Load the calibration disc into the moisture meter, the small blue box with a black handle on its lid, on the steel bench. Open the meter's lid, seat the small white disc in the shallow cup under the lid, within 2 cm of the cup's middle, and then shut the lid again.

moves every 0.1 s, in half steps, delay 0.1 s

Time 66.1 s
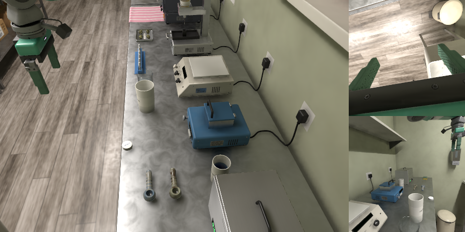C544 R415601390500600500508500400110e466554459

hold
R515504504
R536512512501500497500
R566524520501500493500
R593532526501500488500e539508548
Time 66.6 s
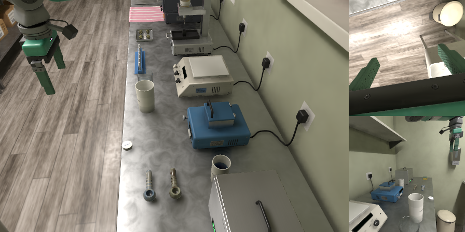C544 R422603392502600500508500400110e469555463

R611538531501500487500e543506555
R617540535501500484500e542504558
R615542536502500481500e536504556
R617540535502498479500e534498555
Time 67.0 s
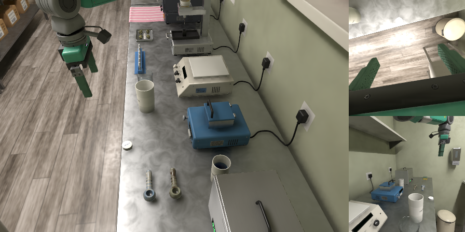C544 R445611399513599501508500400110e478557475

R619540534502498479500e528498553
R617540535501500478500e527502549
R616538533503500477500e522500549
R614542534503500477500e520504544
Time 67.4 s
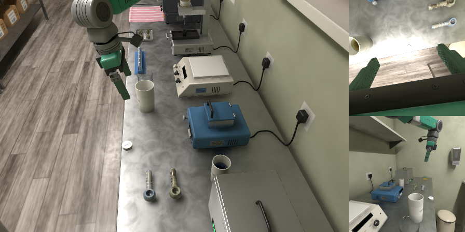C544 R469620406527596503509500400110e483557486

R616538533503500477500e516498541
R614542534501500478500e515508542
R618540532501498478500e511506534
R616544533502498479500e510508531
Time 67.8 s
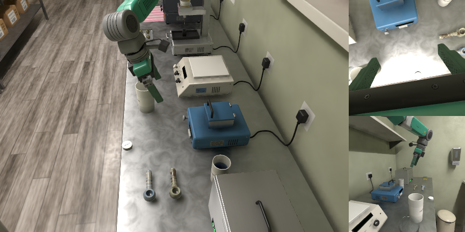C544 R490627412540592504509500400110e486557492

R613544532502500479500e508510527
R613544532501500482500e507512530
R610548529500500485500e504518524
R607548528500500485500e502524519
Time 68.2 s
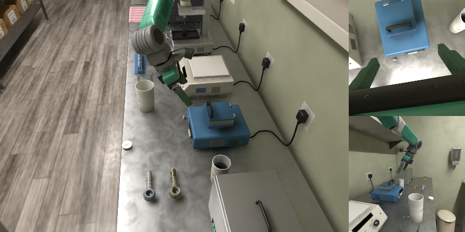C544 R516638420552585506510501400110e488561499

R588546524500500489500e500526509
R565542517499500494500
R536528508
R514514502499500498500
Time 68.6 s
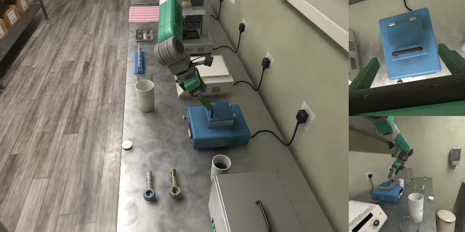C544 R530646424557582506510500400110e487565500

hold
hold
hold
R504514500
R510530502
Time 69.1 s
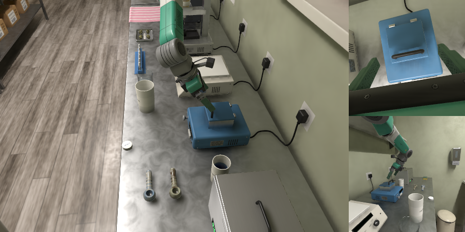C544 R530647424557582506510500400110e487566500

R513544505
R515546504e493524490
R514544502e492520493
R512536501e493518490
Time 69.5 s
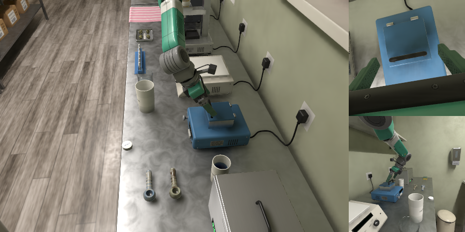C544 R533655425557582506510500400110e486571498

R505522502
hold
R500500500
R500500500500500500465
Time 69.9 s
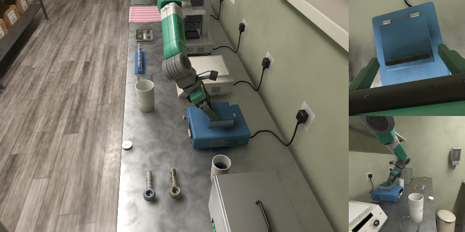C544 R534659425557582506510500400110e485573498

R500500500
hold
hold
hold
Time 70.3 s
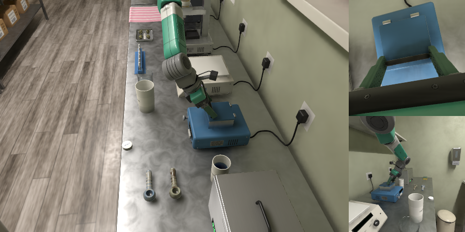C544 R534659425557582506510500400078e485573498

hold
R505484502500500504500
R512468501499500507500
R523452503500500509500
R535450504498500510500
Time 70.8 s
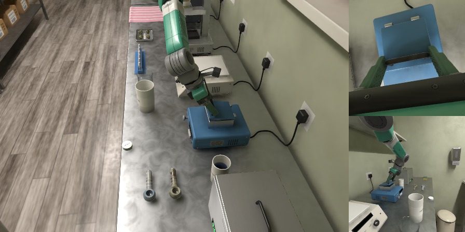C544 R535655425554584505510500400079e486571499

R548450504499498512500
R555456506499498512507
R562466507498500510500e501484488
R565474508498500510500
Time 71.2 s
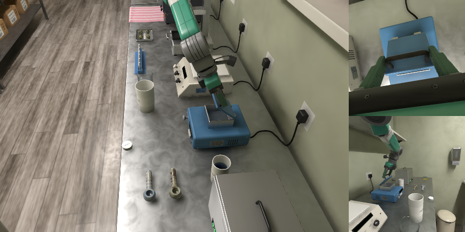C544 R544645426546589505510501401078e487567500

R565484508499500512500
R562494507499500512500
R556500507498500510500
R542504505499498507500
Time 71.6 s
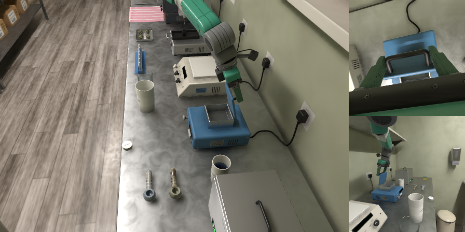C544 R558642427537593504509500400078e484567491

R524504504
hold
hold
hold
R501502502500498500532
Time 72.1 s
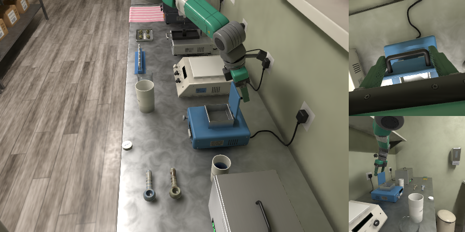C544 R561643427536593504510500400078e483568488

hold
R501502502
hold
hold
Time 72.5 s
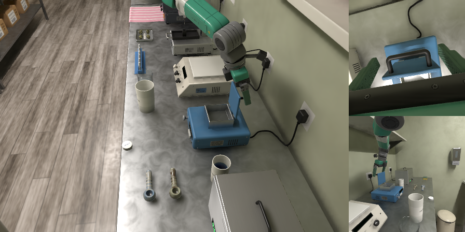C544 R561643428535593504510500401110e483568487

hold
R495486498
R484464499
R470450496e521462546
R454452495e521460546
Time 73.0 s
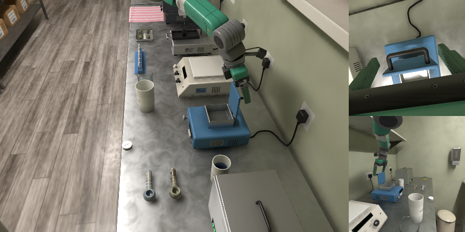C544 R559638427536593504510500401110e485564492

R434464490e517464543
R412482485
R395504482
R387520479
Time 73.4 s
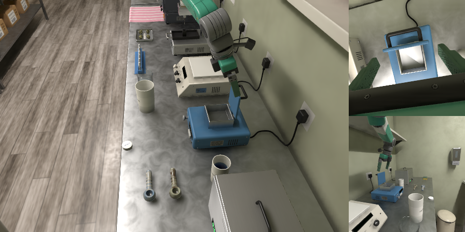C544 R544632425536593504510500401110e488559501

R385532480501500502478e500508511
R384538478e498508496
R390540480501500502467e496514491
R389544478e493524484
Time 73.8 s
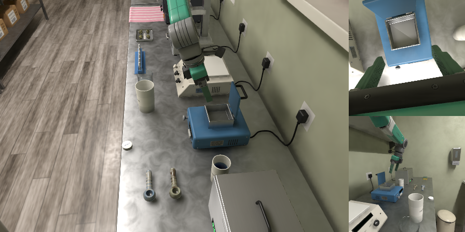C544 R524637421536593504510500401088e488561501

R389548478499500503500e491526480
R392552479e488528475
R394552480e485532467
R392554479e481538463
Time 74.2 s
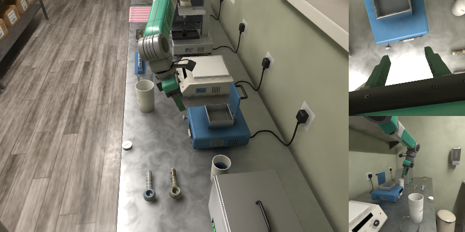C544 R500648416536593503510499401065e486567495

R396554479501500502500e477540460
R399556480e474540457
R401558481e469544457
R400560482e466544454
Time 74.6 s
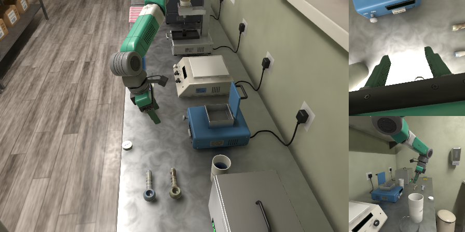C544 R478659412535594504511500401065e480576487

R401564481e461546454
R406568481e457546454
R420566484499500503500e458544460
R440560488e463538471
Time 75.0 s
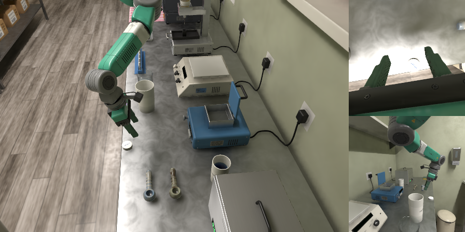C544 R459673408535594504511500401065e472585477

R466542493
R486520498500502500500
hold
hold
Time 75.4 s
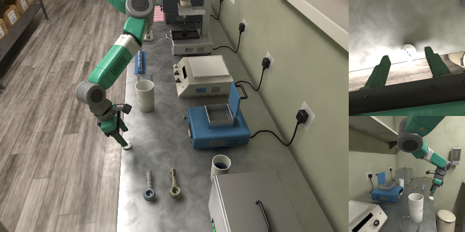C544 R452680407534594504510500401065e468589475

hold
R500514500
R501528502
R499538503
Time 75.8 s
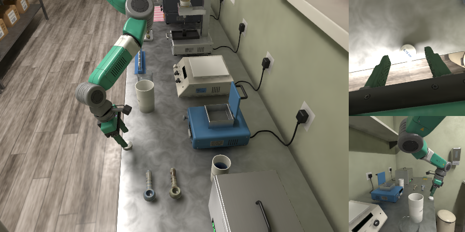C544 R452683407534594503510500400065e468590475

R500540500
R500538500e487516495
R500532500e489510494
R500518500
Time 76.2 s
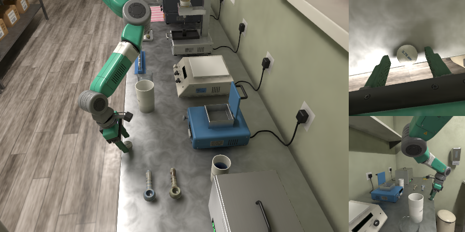C544 R453689407534594504510500400065e465593474

hold
hold
R500500500500500500469
hold
